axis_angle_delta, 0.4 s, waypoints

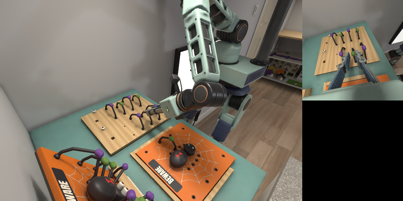R 528 30 80, 7 -76 -64, -100 -9 0, 21. Camera 848 439 486, -50 -66 -57, -80 60 2

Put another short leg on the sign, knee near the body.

position: 0.1 -1.9 -1.7; gripper: 2.9
